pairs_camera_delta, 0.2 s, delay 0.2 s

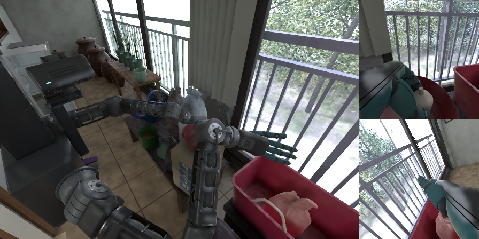R 286 64 562, 62 0 78, 72 40 -57, 28, tips 55 104 75, 27 143 97, 4 150 106, -18 145 98. L 146 77 853, 47 86 20, -76 51 -40, 39, tips 15 -15 124, 21 -70 125, 4 -69 126, -12 -63 121. Base. Camera 1002, -4 -79 -61

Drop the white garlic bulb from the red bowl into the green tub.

R: position x=+0 y=+0 z=+0 thumb thumb_x=+0 thumb_y=+0 thumb_z=+0 index index_x=+0 index_y=+0 index_z=+0 middle middle_x=+0 middle_y=+3 middle_z=-4 ring ring_x=+0 ring_y=+0 ring_z=+0 | L: position x=-60 y=-55 z=+3 rotation rx=-1.0 ry=-4.7 rz=-4.2 grip=-15 thumb thumb_x=+1 thumb_y=-15 thumb_z=-2 index index_x=+0 index_y=+8 index_z=-2 middle middle_x=+1 middle_y=+7 middle_z=-2 ring ring_x=+0 ring_y=+1 ring_z=+0
